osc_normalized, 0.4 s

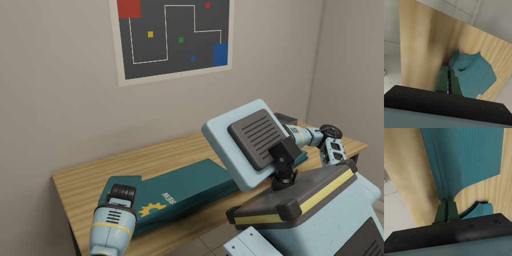R 485 -241 87, 43 -4 -90, 90 -6 43, 4. L 534 386 86, 42 -3 -91, 90 -7 42, 4. Base. Camera -222 652 779, 72 -57 -39, -62 -78 -2

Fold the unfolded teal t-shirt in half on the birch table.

[-0.124, 0.005, -0.158, 0.000, 0.000, 0.000, 0.99, -0.127, 0.008, -0.154, 0.000, 0.000, 0.000, 0.97, 0.000, 0.000, 0.000]
